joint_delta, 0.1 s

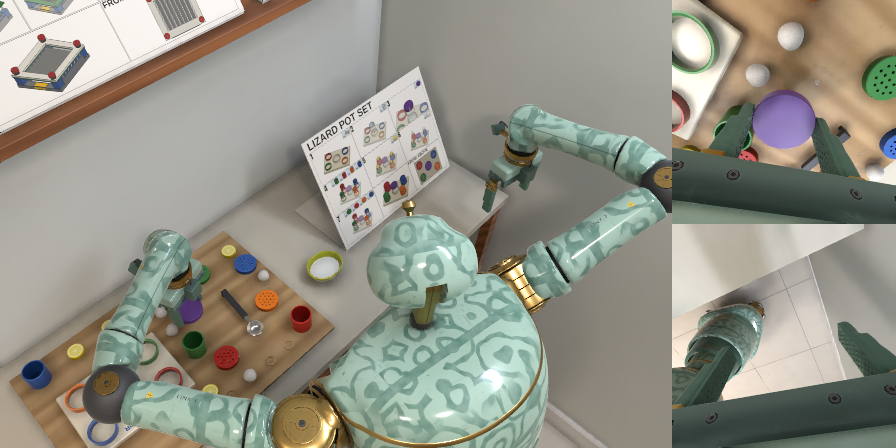R joints 40 130 -26 124 152 -94 39, 305 -458 185, -1 1 -100, 0 -100 -1, 110. L joints 106 49 -92 98 129 -111 115, 528 260 73, 0 0 -100, 50 -86 0, 62. Torso joints 259. Base. Camera -231 405 1199, 52 -37 -77, -58 -81 0

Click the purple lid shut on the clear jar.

R500500501500500500500500 L528570500526538462477490
